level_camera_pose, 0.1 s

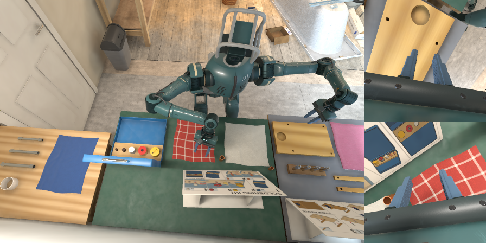R 90 956 295, -19 87 -46, -93 -1 37, 53. L 690 908 466, -26 96 -5, -15 1 99, 30. Base. Camera 1899, -1 89 45, 100 1 0
R523739324481587454407499537053 L672727367474596495485501599030 B500500500

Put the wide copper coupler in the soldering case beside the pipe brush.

R536739322482587454407499536053
